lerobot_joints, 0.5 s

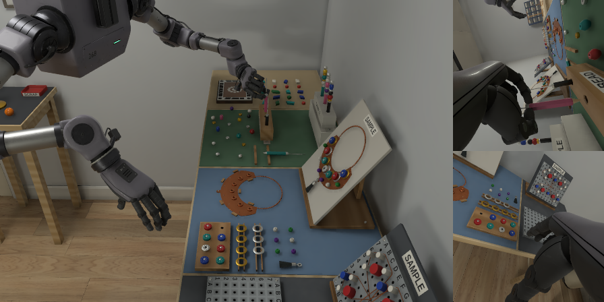R joints -17 70 133 38 -62 46, 430 -399 149, 0 0 -100, 100 0 0, 96, tips 15 -12 123, 26 105 124, 5 106 125, -16 106 122, -40 102 103. L joints -12 54 112 129 -28 -143, 508 312 131, 94 -15 -31, 7 96 -27, 0, tips 16 -34 108, 22 -55 110, 5 -44 68, -12 -41 60, -27 -39 55. Torso joints 560. Base. Camera 879 -974 777, -32 77 -55, 93 38 -1
{"right_j1.pos": -17.2, "right_j2.pos": 70.1, "right_j3.pos": 132.6, "right_j4.pos": 38.3, "right_j5.pos": -62.5, "right_j6.pos": 45.8, "right_grip.pos": 100, "right_thumb_x.pos": 15.0, "right_thumb_y.pos": -12.0, "right_thumb_z.pos": 123.1, "right_index_x.pos": 25.9, "right_index_y.pos": 105.4, "right_index_z.pos": 124.4, "right_middle_x.pos": 5.0, "right_middle_y.pos": 106.3, "right_middle_z.pos": 125.3, "right_ring_x.pos": -16.1, "right_ring_y.pos": 106.2, "right_ring_z.pos": 121.7, "right_little_x.pos": -39.7, "right_little_y.pos": 102.0, "right_little_z.pos": 103.2, "left_j1.pos": -11.6, "left_j2.pos": 54.4, "left_j3.pos": 111.9, "left_j4.pos": 129.1, "left_j5.pos": -27.7, "left_j6.pos": -142.9, "left_grip.pos": 0, "left_thumb_x.pos": 15.9, "left_thumb_y.pos": -34.3, "left_thumb_z.pos": 108.1, "left_index_x.pos": 21.6, "left_index_y.pos": -55.0, "left_index_z.pos": 109.5, "left_middle_x.pos": 5.0, "left_middle_y.pos": -44.2, "left_middle_z.pos": 68.0, "left_ring_x.pos": -11.5, "left_ring_y.pos": -41.3, "left_ring_z.pos": 59.8, "left_little_x.pos": -27.4, "left_little_y.pos": -39.0, "left_little_z.pos": 54.6, "t1.pos": 560.3, "forward.pos": 0.0, "left.pos": 0.0, "turn_left.pos": 0.0}

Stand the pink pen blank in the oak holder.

{"right_j1.pos": -17.2, "right_j2.pos": 70.1, "right_j3.pos": 132.6, "right_j4.pos": 38.3, "right_j5.pos": -62.4, "right_j6.pos": 45.9, "right_grip.pos": 100, "right_thumb_x.pos": 15.0, "right_thumb_y.pos": -12.0, "right_thumb_z.pos": 123.1, "right_index_x.pos": 25.9, "right_index_y.pos": 105.4, "right_index_z.pos": 124.4, "right_middle_x.pos": 5.0, "right_middle_y.pos": 106.3, "right_middle_z.pos": 125.3, "right_ring_x.pos": -16.1, "right_ring_y.pos": 106.2, "right_ring_z.pos": 121.8, "right_little_x.pos": -39.7, "right_little_y.pos": 102.0, "right_little_z.pos": 103.2, "left_j1.pos": -10.8, "left_j2.pos": 50.8, "left_j3.pos": 108.6, "left_j4.pos": 128.2, "left_j5.pos": -31.1, "left_j6.pos": -145.1, "left_grip.pos": 0, "left_thumb_x.pos": 16.6, "left_thumb_y.pos": -36.6, "left_thumb_z.pos": 107.1, "left_index_x.pos": 21.7, "left_index_y.pos": -52.5, "left_index_z.pos": 107.4, "left_middle_x.pos": 5.0, "left_middle_y.pos": -44.2, "left_middle_z.pos": 68.1, "left_ring_x.pos": -11.6, "left_ring_y.pos": -41.2, "left_ring_z.pos": 59.9, "left_little_x.pos": -27.1, "left_little_y.pos": -38.8, "left_little_z.pos": 54.0, "t1.pos": 560.2, "forward.pos": -0.1, "left.pos": 0.0, "turn_left.pos": 0.0}
